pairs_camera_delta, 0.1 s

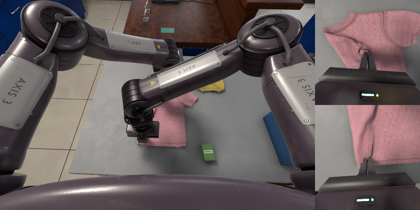R -50 136 603, 0 53 85, 100 4 -3, 3. L 21 -32 707, 0 53 85, 85 44 -28, 3. Base. Head 0 57. Camera 606, 0 -54 -84

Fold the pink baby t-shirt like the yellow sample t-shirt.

R: position x=+0 y=+0 z=+0 grip=-1 | L: position x=-3 y=-3 z=-3 rotation rx=-0.1 ry=-0.5 rz=-0.8 grip=-2 | base forward=+0 left=+0 turn_left=+0.0
